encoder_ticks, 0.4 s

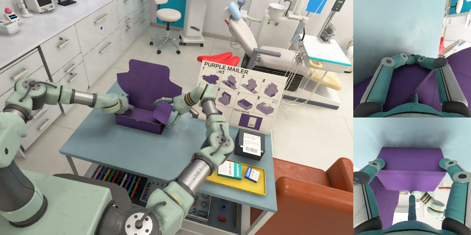R joints 83 32 -75 54 -92 91 25, 653 -157 87, 8 66 -75, -85 44 30, 124, tips 0 -70 147, 61 35 147, -61 35 147. L joints 95 15 -116 82 -153 66 96, 717 74 30, 74 2 -67, 61 38 69, 5, tips 0 12 144, 5 2 139, -13 -5 143. Torso joints 330. Base. Camera -115 -286 809, 72 7 -69, 18 -98 9
2997,2409,1191,2668,1007,3087,2334,124,0,-70,147,61,35,147,-61,35,147,3133,2223,729,2981,306,2802,3139,5,0,12,144,5,2,139,-13,-5,143,330,0,0,2048

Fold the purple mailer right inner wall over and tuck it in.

3014,2381,1165,2673,975,3082,2368,124,0,-70,147,60,35,147,-61,35,147,3111,2226,720,2982,259,2790,3168,12,0,-10,131,-15,9,125,14,8,124,329,0,0,2048
